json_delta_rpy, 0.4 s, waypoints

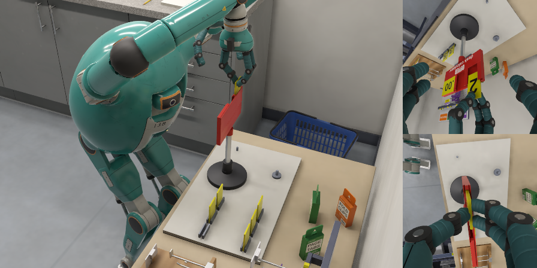R 452 -56 319, 9 2 -100, 97 21 9, 0, tips 0 -7 145, 12 7 146, -12 8 146. L 355 -3 330, 46 -32 -83, 58 82 1, 99, tips 0 59 146, 12 -57 147, -12 -58 147. Base. Camera 1061 -1018 985, -48 64 -60, 79 61 0

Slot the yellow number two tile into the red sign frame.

{"right": {"position": {"x": 0.1, "y": -0.1, "z": -19.7}, "thumb": {"thumb_x": 0.0, "thumb_y": 26.8, "thumb_z": -16.9}, "index": {"index_x": 0.0, "index_y": -22.4, "index_z": -12.4}, "middle": {"middle_x": 0.0, "middle_y": -23.0, "middle_z": -11.9}}, "left": {"position": {"x": 0.8, "y": -0.3, "z": -0.2}, "rotation": {"roll": 0.2, "pitch": 0.2, "yaw": -0.1}, "thumb": {"thumb_x": 0.0, "thumb_y": 0.2, "thumb_z": 0.0}, "index": {"index_x": 0.0, "index_y": -0.4, "index_z": -0.1}, "middle": {"middle_x": 0.0, "middle_y": -0.4, "middle_z": -0.1}}, "base": {"forward": 0.3, "left": -0.3, "turn_left": 0.0}}
